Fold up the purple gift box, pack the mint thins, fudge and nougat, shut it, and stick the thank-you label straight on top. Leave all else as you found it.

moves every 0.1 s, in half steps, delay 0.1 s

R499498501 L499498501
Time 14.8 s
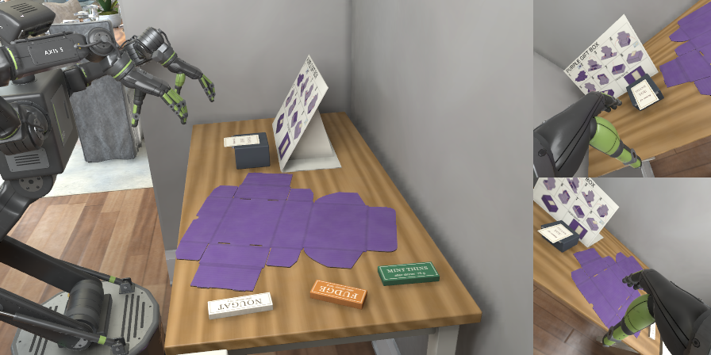C527 R429605536500600500598500518096t515488623i521606624m504606625r487607622l472604602e349560479 L435626632499600500402499482096t515512623i521394624m504394625r487393622l472396602e381598696

R499494501 L499494501
R497484503e500486500 L499484501e500486500
R496470501e500472500 L496472501e499472501
R497458500e500460500 L496458501e500460500
R499450501e499456501 L499450501e500456500
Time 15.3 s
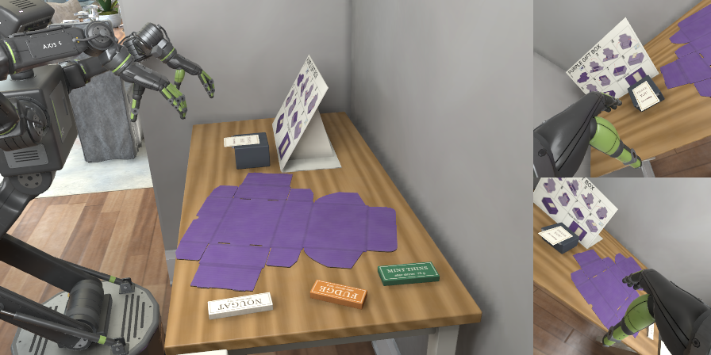C527 R429601536500600500598500518096t515488623i521606624m504606625r487607622l472604602e349557479 L435622632499600500402499482096t515512623i521394624m504394625r487393622l472396602e381595696

R499446501e500456503 L499446501e501454499
R497452503e500458500 L497452503e500458500
R496456501e500458500 L497456503e500458500
R496458501e500458500 L499458501e500458500
R497456503e500458500 L497458500e500458500
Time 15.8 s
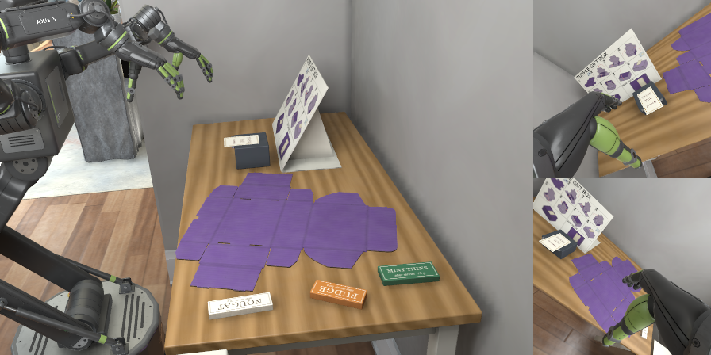C527 R429588536500600500598500518096t515488623i521606624m504606625r487607622l472604602e349545479 L436609632499600500402499482096t515512623i521394624m504394625r487393622l472396602e381583696

R499456501e500458500 L496458501e500460500
R497456500e500458500 L496458501e500458500
R496456501e500458500 L497456503e500458500
R497458503e500458500 L499456501e500458500
R497456503e501458501 L499456501e500460500
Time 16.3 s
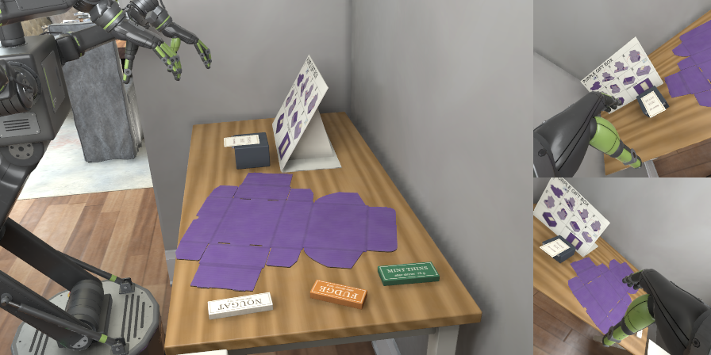C527 R429577536500600500598500518096t515488623i521606624m504606625r487607622l472604602e348534479 L435598632499600500402499482096t515512623i521394624m504394625r487393622l472396602e381572696

R497458500e500460500 L497458500e500460500
R497462500e501462499 L496462501e500462500
R497472503e503464497 L496474501e500468503
L497488503
hold
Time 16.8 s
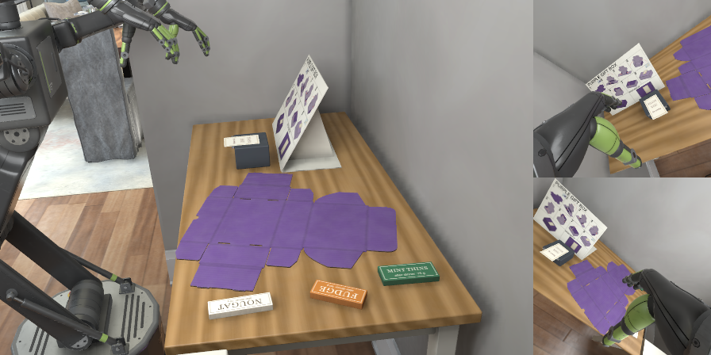C527 R429568536500600500598500518096t515488623i521606624m504606625r487607622l472604602e349523479 L435589632499600500402499482096t515512623i521394624m504394625r487393622l472396602e381561696

hold
hold
hold
hold
B505497494
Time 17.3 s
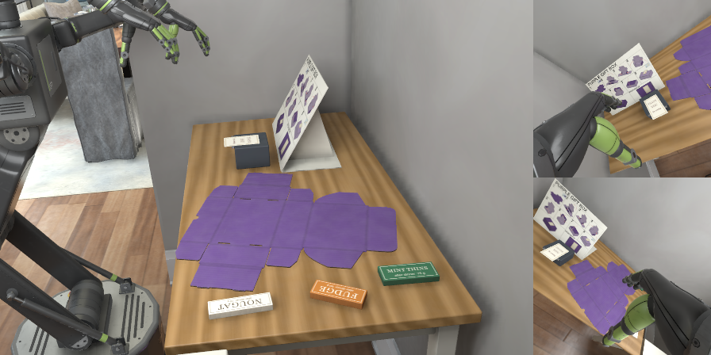C527 R429568536500600500598500518096t515488623i521606624m504606625r487607622l472604602e349523479 L435589632499600500402499482096t515512623i521394624m504394625r487393622l472396602e381561696

B515490483
B526482470
B536475458
B544470450
B548466444
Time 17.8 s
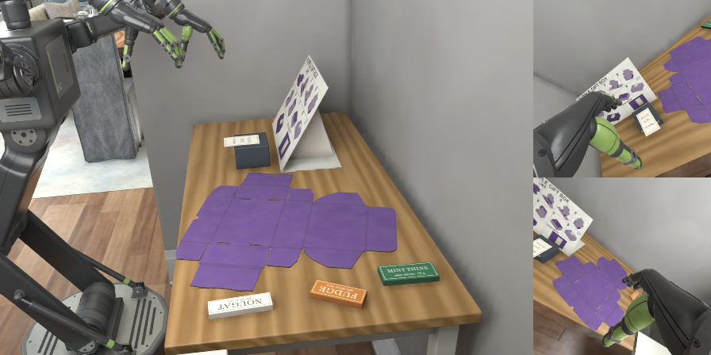C527 R435568520501600500600499508096t515488623i521606624m504606625r487607622l472604602e351523472 L452589615500600500400499492096t515512623i521394624m504394625r487393622l472396602e400561686

B549465442
B548466443
B545468447
B539473454
B530479464
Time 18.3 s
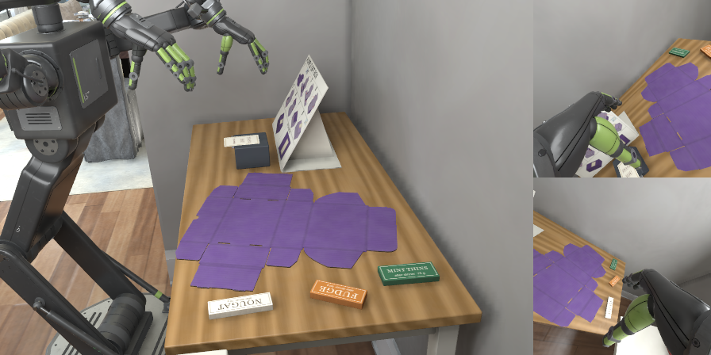C527 R446568481500600500599500487096t515488623i521606624m504606625r487607622l472604602e352523453 L482589571499600501401499513096t515512623i521394624m504394625r487393622l472396602e446561652

B520486476
B509494490
hold
R493494510
hold
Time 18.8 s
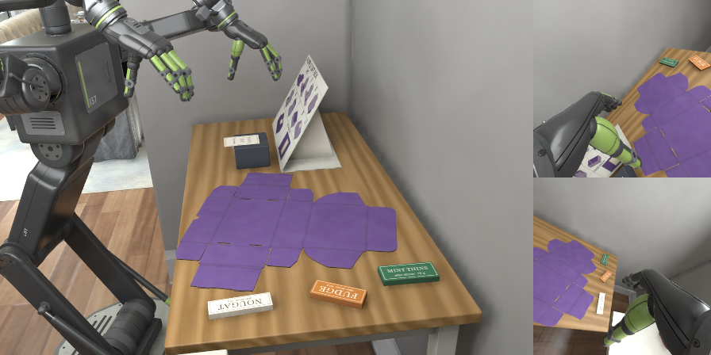C527 R447568471500600500598500481096t515488623i521606624m504606625r487607622l472604602e351523446 L488589558499600500402499519096t515512623i521394624m504394625r487393622l472396602e460561638

hold
hold
hold
hold
hold
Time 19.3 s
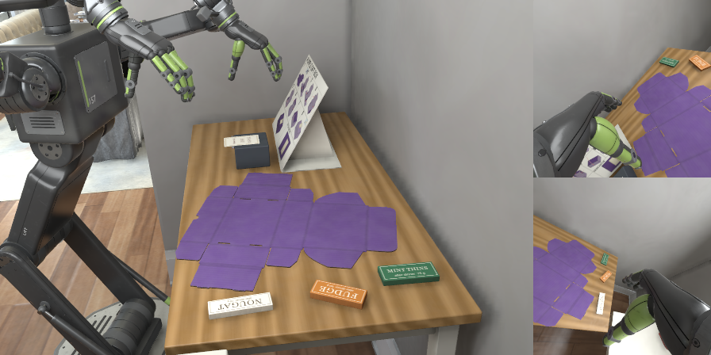C527 R448569470500600500598500481096t515488623i521606624m504606625r487607622l472604602e352523446 L488589558499600501402499519096t515512623i521394624m504394625r487393622l472396602e460561638

hold
hold
Li499500500m500505500r500501500
L500500500i497500500m500529496r500518501l500505503
Li496500500m501554477r501548490l503533506
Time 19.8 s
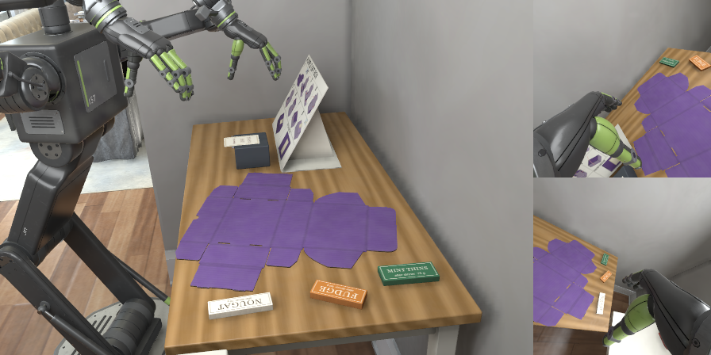C527 R447568471500600500598500481096t515488623i521606624m504606625r487607622l472604602e352523446 L488589558499600500402499519096t515512623i521394624m504397625r488394622l472396602e460561638

Li495500500m502553460r502563461l507560489
Lm502532455r502545449l507558460
Lr501518457l502530454
Lm500501489l501506469
Lm500500496r501500493l501499491
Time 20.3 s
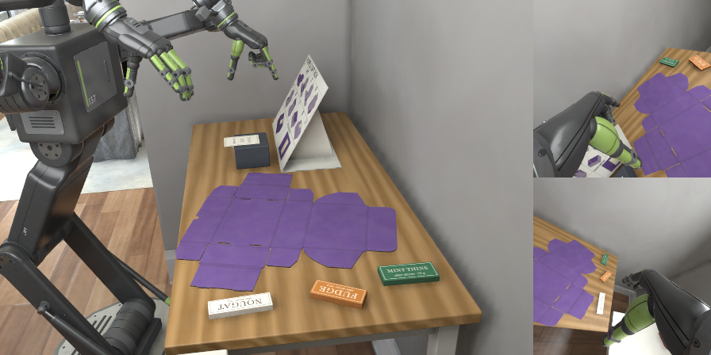C527 R447568471500600500598500481096t515488623i521606624m504606625r487607622l472604602e352523446 L488589558499600501402499519072t515512623i515395624m506456576r489460570l478462566e460561638

Ll501500498
Ll501500498
Lr500500499
hold
R499498501 Ll500500499
R499498496
R496496487499498499500
R495494477500498497500
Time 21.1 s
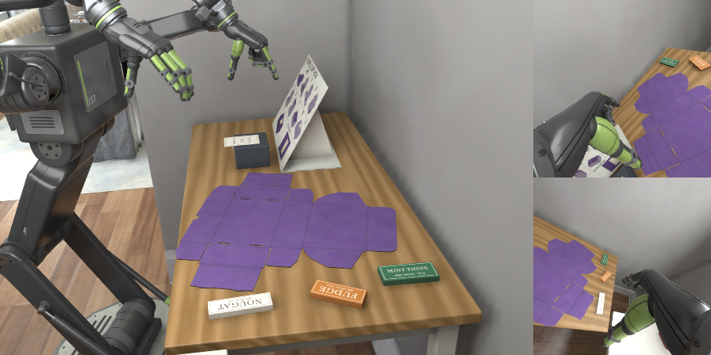C527 R447568470500600500598500481096t515488623i521606624m504606625r487607622l472604602e352523446 L488589558499600500402499519072t515512623i515395624m506456574r490460566l479461560e460561638

R495496466500496497500
R494498456499496496500e491546470
R494502448499496496500e491558464
R493508440499494496500e492566463
R493516438499492496500e492572463
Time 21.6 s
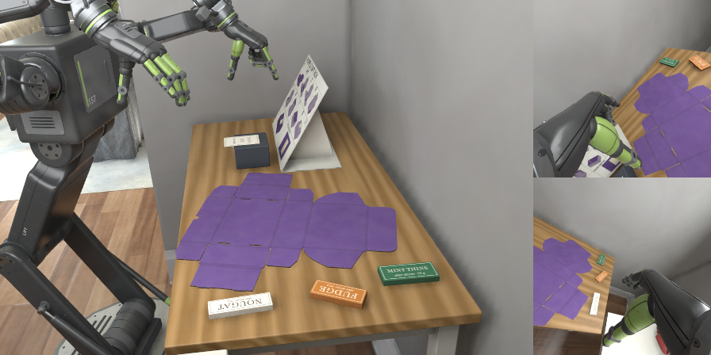C527 R446568460504600500599496484096t515488623i521606624m504606625r487607622l472604602e349534439 L488589558499600500402499519072t515512623i515395624m506456574r490460566l479461560e460561638

R494526436500490497500e496582465
R495536438499488499500e505590468
R498548441500486500500e510598470
R502556448500484500500e519598476
R509568458500480503500e526602483
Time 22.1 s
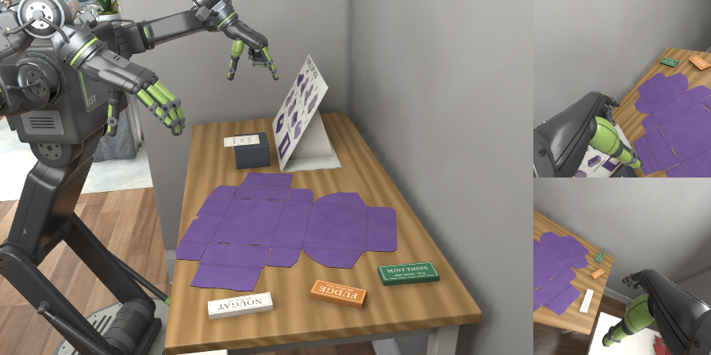C527 R446577442506600501600494495096t515488623i521606624m504606625r487607622l472604602e349557430 L488589558499600500402499519072t515512623i515395624m506456574r490460566l479461560e460561638

R515576472500478503500e537602487
R520582483500476503500e544604497
R528580501500472503500e554598504
R532582513499468504500e562594512
R538578528499466504500e566588520
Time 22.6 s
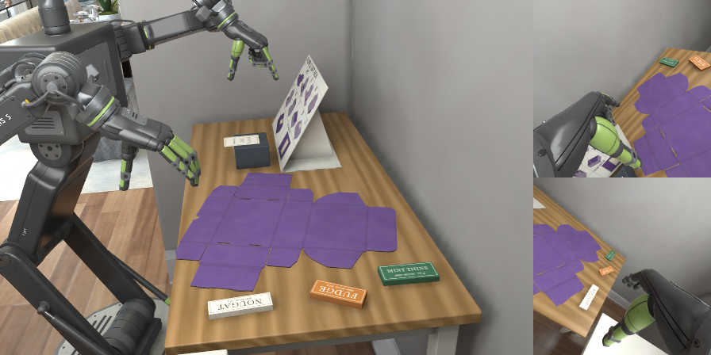C527 R451598435504600503599496516096t515488623i521606624m504606625r487607622l472604602e359585428 L488589558499600501402499519072t515512623i515395624m506456574r490460566l479461560e460561638

R542572538500466503500e569578525
R543566547499466501500e570570530
R542556552497466500500e569560534
R539546554497468500500e564550535
R537538556497470500500e560538534
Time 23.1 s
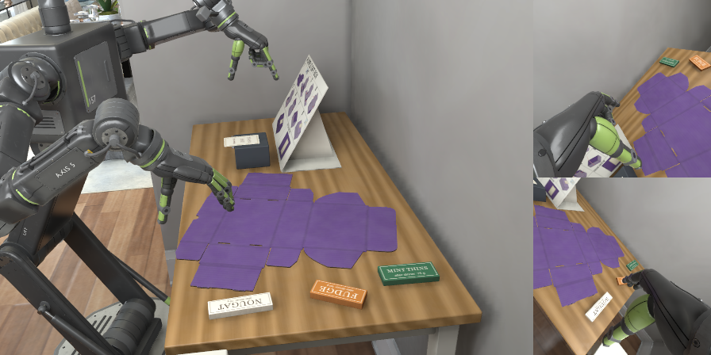C527 R463617444500600503588499547096t515488623i521606624m504606625r487607622l472604602e377605435 L488589558499600501402499519072t515512623i515395624m506456574r490460566l479461560e460561638

R532532553497472500500e553532532
R526522547497476500500e545524529
R519516540499482499500e535518525
R514510531499486499500e527512519
R507504519499492499500e517508512
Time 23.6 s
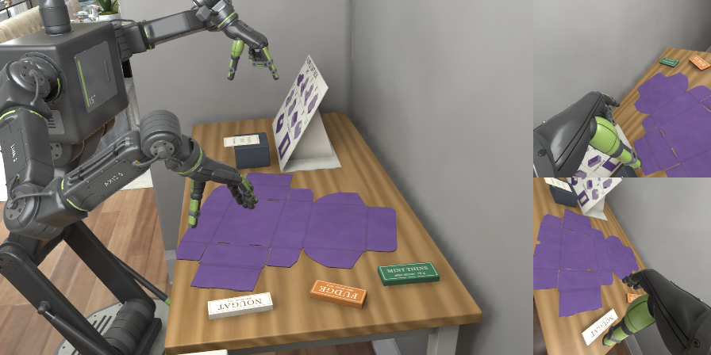C527 R471626457500600501575500566096t515488623i521606624m504606625r487607622l472604602e390613443 L488589558499600500402499519072t515512623i515395624m506456574r490460566l479461560e460561638

R503500509
R499498504500500500500
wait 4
R497496503
R496494504
hold
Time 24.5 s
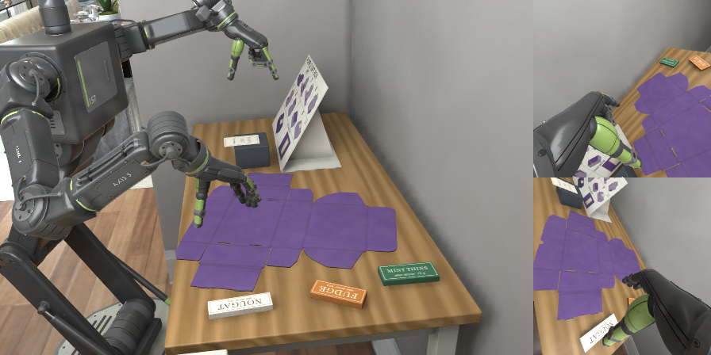C527 R472627459500600500572500569096t515488623i521606624m504606625r487607622l472604602e392614444 L488589558499600501402499519072t515512623i515395624m506456574r490460566l479461560e460561638

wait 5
Rm500499500
Ri498500500m500485500r500492501l500499501
Ri496500500m500453485r500462496l502480507
Ri495500500m501445465r502437471l505448498
Rm502457453r502446450l507437471
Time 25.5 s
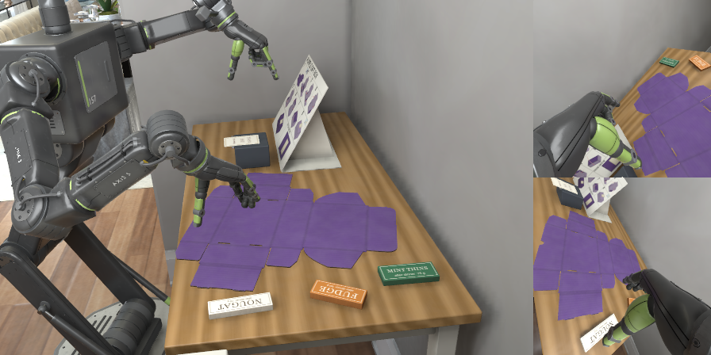C527 R472626459500600500572500569093t515488623i519606624m504587624r487594623l472600605e392614444 L488589558499600501402499519072t515512623i515395624m506456574r490460566l479461560e460561638

Ri498500500m502482464r502473451l505458452
Rr501495472
Rm501499494l500500482
hold
Rr500500499l501500498
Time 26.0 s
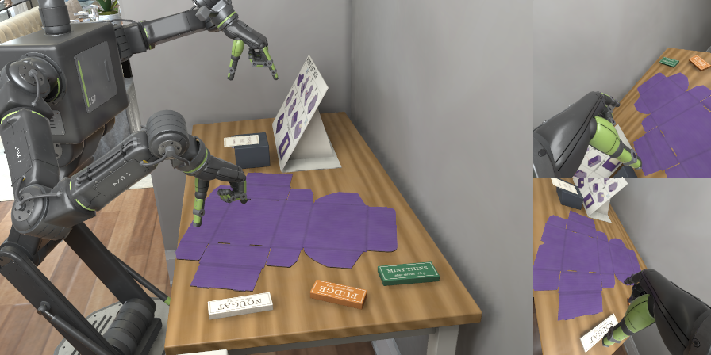C527 R472626459500600500572500569071t515488623i516605624m506544575r490540567l478539562e392614444 L488589558499600501402499519072t515512623i515395624m506456574r490460566l479461560e460561638

hold
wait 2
R511512512t500510501i500490501 L500528497504514504500t500490501i500516501
R524528519t500512501i500489501 L503558492508528509500t500488501i500517498
R531536523t500513501i500487500 L506572492511534512500t500487501i500515496
R529536522t500510497i499487490 L507570493510534510500t500490497i501514483
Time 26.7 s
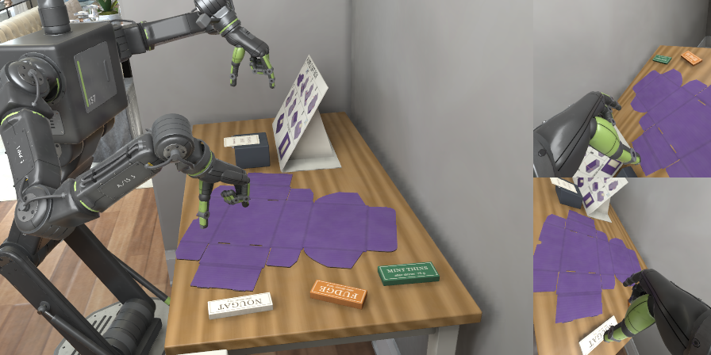C527 R475629461500600500572500569059t515496624i516597625m507544574r490540566l479539560e394616446 L488595557496600504404495529057t515504624i515408625m506456574r490460566l479461560e460564638

R528536523t500511491i500486484 L504570490510534510500t500489491i501512485
R525536523t501513483i501488484 L503570489511532509500t501487483i501508489
R526534522t501509485i501497492 L502570490511532509500t500490485e504528487
R526534522t500504491i501497497 L503570492510532510500t499495496i500502499e503526489
R526534522t500504497 L504570490510534510500t499492500i501509497m500501498r500500498l500499498
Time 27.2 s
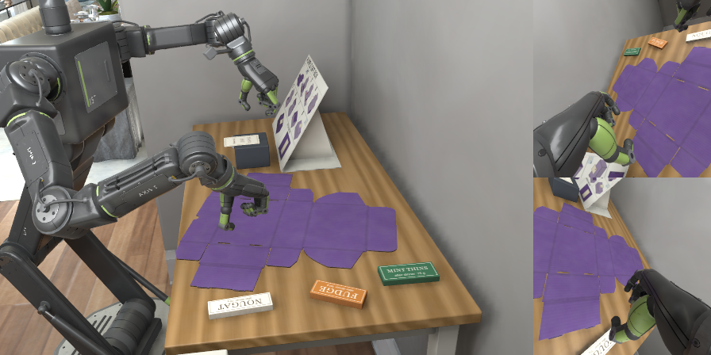C527 R483640467500600500572500569031t517514610i516577608m507544574r490540566l479539560e398619451 L490615555489598517419482555030t516485610i516424608m506456574r490460566l479461560e462574636

R528536523t499502501i500497499r500500499 L504570487510534510500t500499499i500502499m500501500r499500500l500499500
R529536522t500508499i501492498m500500497r500500497l500500498 L503570489510532510500t501494496i501505498m500500498r500500498l500500499
R528534520499498499500t500502499i500498500m499500500r500500499l500500499 L503570489510532510500t501502497i499495502m500500501r500500501l500500501
R526534522t501506498i501495499m500500498r500501498l500501498 L502570490510534510500
R526534522t500497500i499504501m500500502r500500502l500500501 L502570490510534510500
